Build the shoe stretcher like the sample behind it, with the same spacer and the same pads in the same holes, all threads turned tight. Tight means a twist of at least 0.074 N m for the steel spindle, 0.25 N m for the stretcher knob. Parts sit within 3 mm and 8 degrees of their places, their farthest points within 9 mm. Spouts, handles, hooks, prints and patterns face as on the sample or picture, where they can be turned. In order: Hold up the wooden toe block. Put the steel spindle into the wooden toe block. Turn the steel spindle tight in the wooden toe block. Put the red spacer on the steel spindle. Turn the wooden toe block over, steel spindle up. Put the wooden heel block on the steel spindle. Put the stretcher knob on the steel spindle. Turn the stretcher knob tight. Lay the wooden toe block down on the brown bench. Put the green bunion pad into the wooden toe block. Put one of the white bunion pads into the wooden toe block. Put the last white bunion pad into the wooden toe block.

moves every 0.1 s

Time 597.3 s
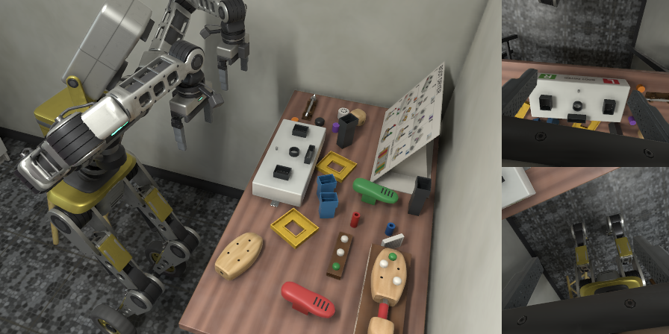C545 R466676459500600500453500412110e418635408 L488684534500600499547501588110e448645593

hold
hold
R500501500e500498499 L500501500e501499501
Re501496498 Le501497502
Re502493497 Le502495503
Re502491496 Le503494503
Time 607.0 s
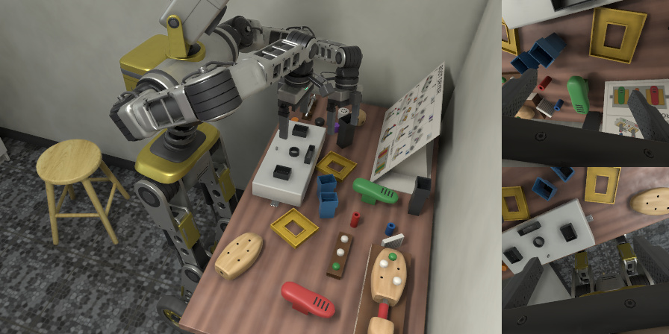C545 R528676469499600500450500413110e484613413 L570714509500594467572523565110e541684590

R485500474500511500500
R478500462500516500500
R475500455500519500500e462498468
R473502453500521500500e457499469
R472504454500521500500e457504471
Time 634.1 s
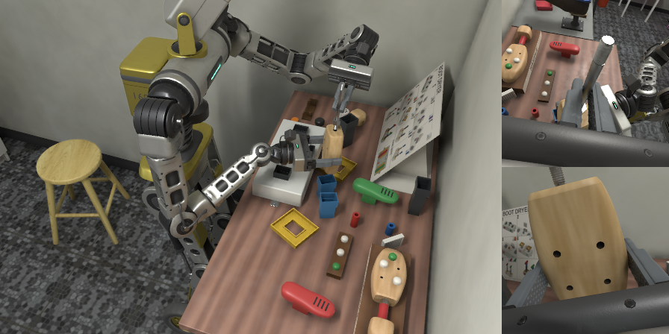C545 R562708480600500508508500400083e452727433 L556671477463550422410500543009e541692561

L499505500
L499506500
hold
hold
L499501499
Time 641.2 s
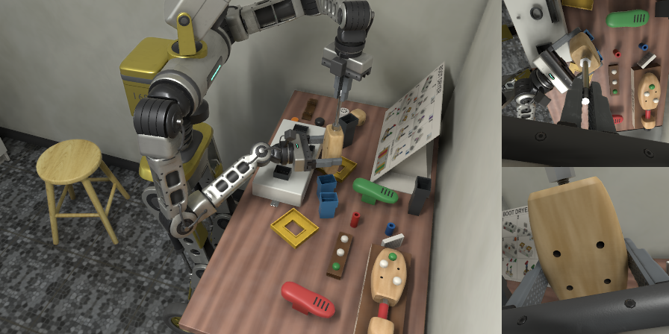C545 R562708480600500508508500400083e452727433 L557663479500600499565500424009e546627548

L500499500500553500500
L500500500500553500500e501503499
L500500500500553500500e498496500
L500500500500553499500
L499499500500554499500e501502499
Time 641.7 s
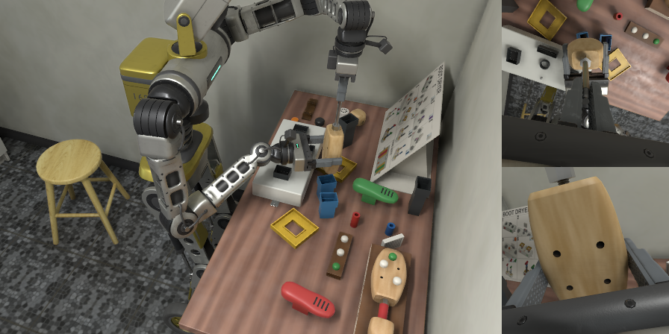C545 R562708480600500508508500400083e452727433 L557662479500600500471500404009e546626548

L500500500500554500500e500498500
L500500500500553500500e499496501
L500500500500550500500
L500500500500536500500
L500500500500521500500
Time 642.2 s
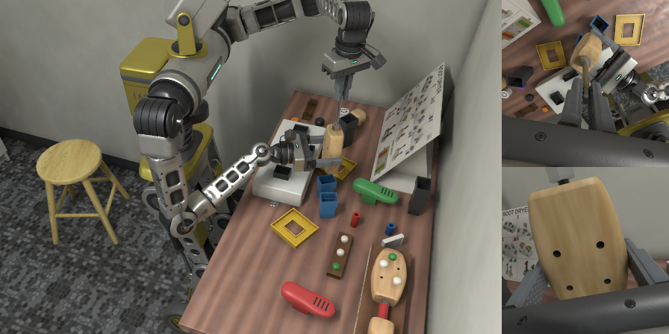C545 R562708480600500508508500400083e452727433 L557663479499600500410500457009e546627547

L500500500500514500500
L499500500500513500500e499499501
L500500500500512500500
L499499499500512500500e504513496
L499499499500510500500e510538487
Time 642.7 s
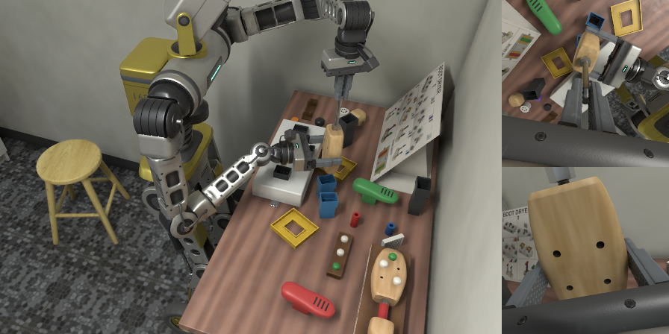C545 R562707480600500508508500400083e452727433 L557662479500600500402500480009e547630547

L500501500e508535489
Le503516496
hold
hold
hold
L499500500500500500511
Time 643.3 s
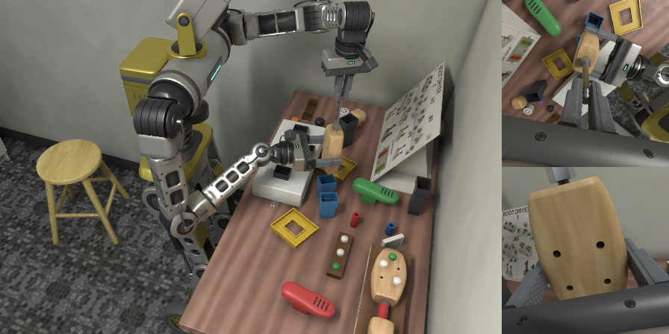C545 R562708480600500508508500400083e452727433 L557663479500600500402500482009e549639543

hold
hold
hold
L500500500500496500500
L500500500500476500500e497482507
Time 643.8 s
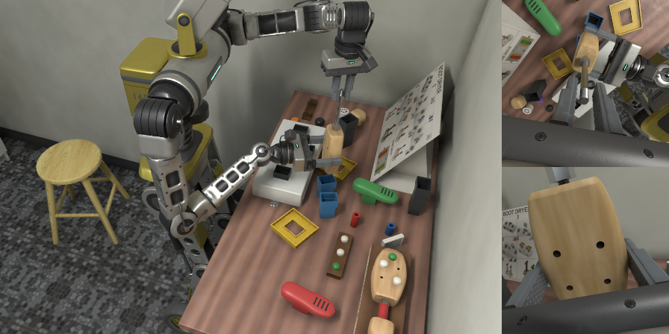C545 R562708480600500508508500400083e452727433 L557663479500600500402500480020e549639544

L500500500500455500500e491461514
L500499501499445500500e490464512
L500499501499443500500
L500500500500443500500e496489502
L500500500500443500500
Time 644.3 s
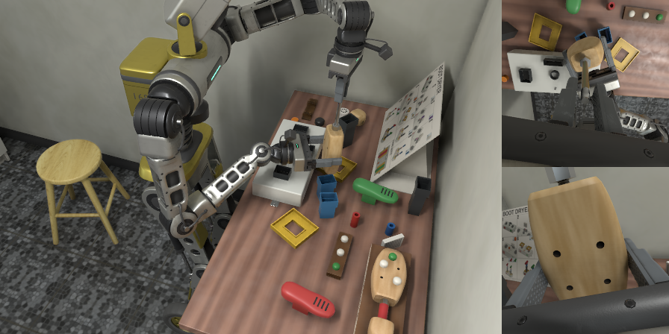C545 R562708480600500508508500400083e452727433 L557663479500600500452499412020e546625548

L499499500500443500500
L500500500500443500500e496491501
L500500500500443500500
L500499500500443500500e494489502
L500500500500443500500
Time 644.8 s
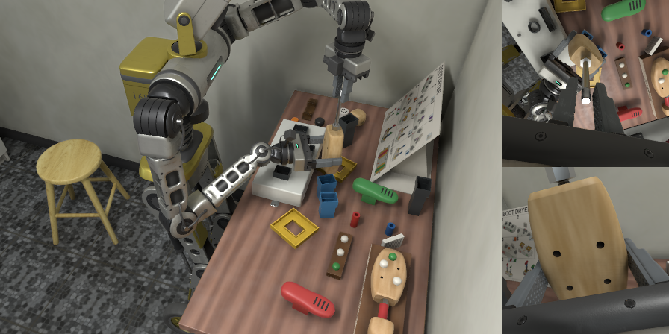C545 R562708480600500508508500400083e452727433 L557663479500600500563500422020e543620549

L499500500500443500500
L499499500500443500500e494489500
L500500500500443500500
L500499500500443500500e493488500
L500500500500444500500
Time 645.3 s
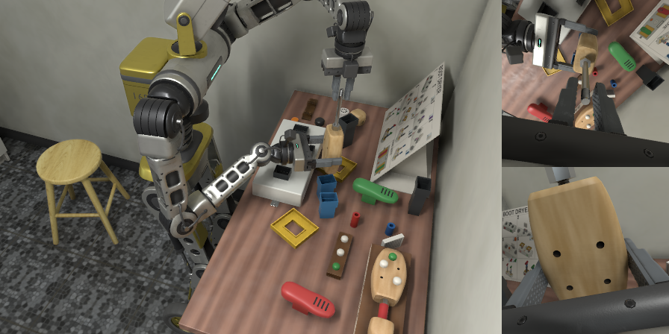C545 R562708480600500508508500400083e452727433 L557663479500600500598500519020e540614549

L500500500499444500500
L499500500500443500500
L500500500500443500500
L500500500500443500500e491488498
L500500500500443500500
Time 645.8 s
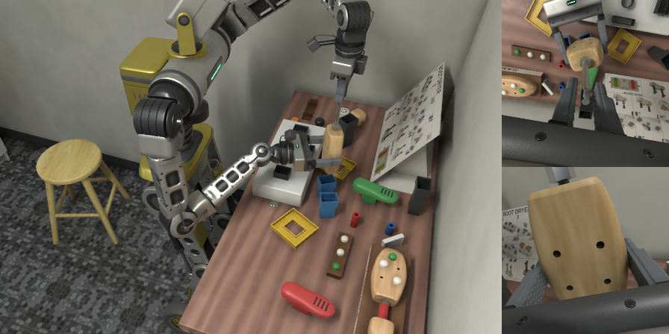C545 R562708480600500508508500400083e452727433 L557663479500600500530500595020e537609548

L499499500500443500500e489487497
L499499500499443500500
L500499500500443500500
L500500501500443500500
L500500500500443500500e495495499
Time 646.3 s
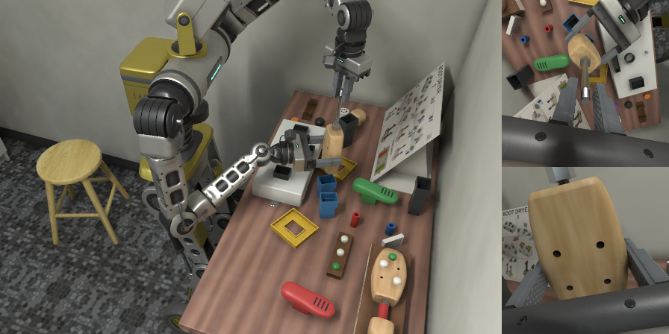C545 R562708480600500508508500400083e452727433 L557662479500600500438500578020e532604546

L499500500500443500500e498499500
L500500500500447500500
L500500500500467500500
hold
hold
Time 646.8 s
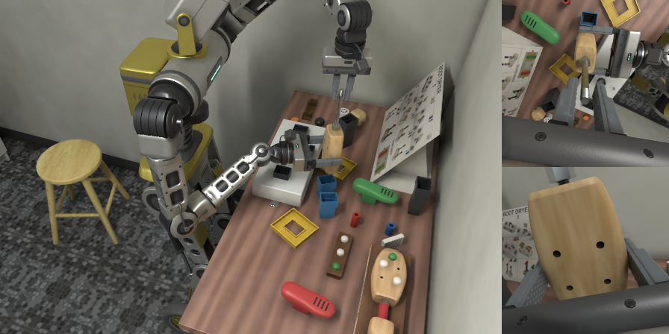C545 R562708480600500508508500400083e452727433 L557662479500600500400500507020e530602546

hold
L500500500500500500480
hold
hold
hold
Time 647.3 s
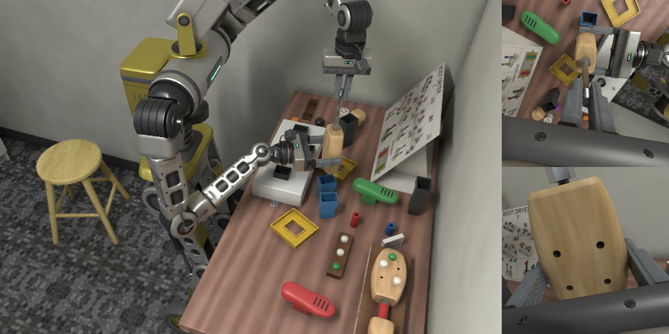C545 R562708480600500508508500400083e452727433 L557663479500600500400500507009e530602545

L499500500500512500500
L499500500500534500500
L500500500500549500500e509509505
L500500501500553500500
L500500500500553500500
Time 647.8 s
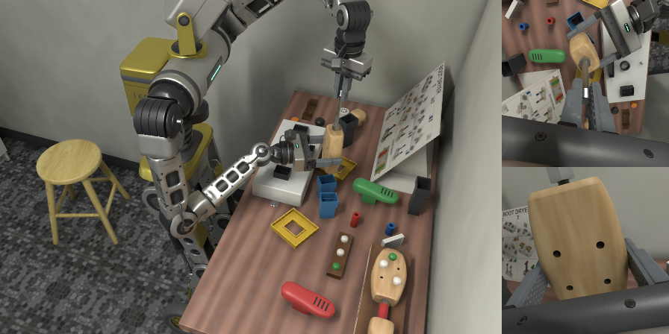C545 R562708480600500508508500400083e452727433 L557663479500600500424500565009e534606547

L500500500500553500500e509511503
L500500500500553500500
L500500500500554500500
L500500500500554501500e508511502
L500500500500553501500
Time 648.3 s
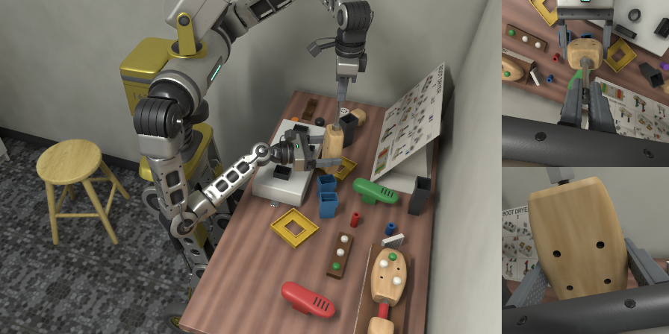C545 R562708480600500508508500400083e452727433 L557663479500600500515500599009e539613549

L499500500500553500500
L499500500500554500500e506510500
L500500500500554500500
L500500500500553500500e505509499
L500500500500553500500
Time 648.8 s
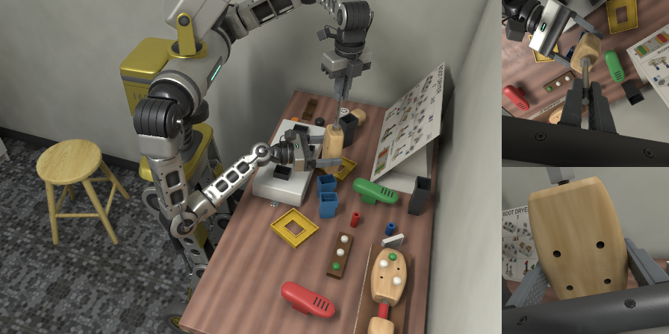C545 R562708480600500508508500400083e452727433 L557663479500600499595500530009e542618549

L499500500500554500500e504508499
L499500500501554500500
L499500500501553500500
L500500500500553500500e504508499
L500500501500554500500
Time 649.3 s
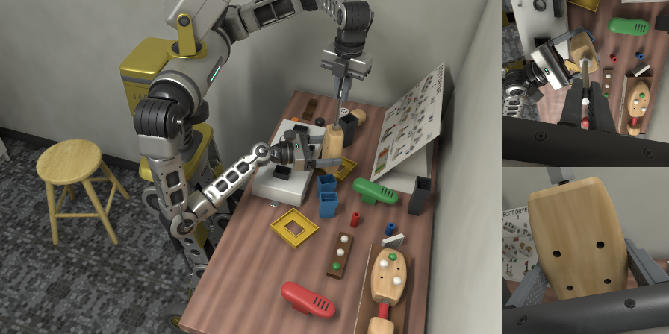C545 R562708480600500508508500400083e452727433 L557663479500600499576500435009e545623548

L500500501500554500500
L500500500501553500500e502505498
L500500500501553500500
L499500500500554500500e501502499
L499500500500554500500e499498500
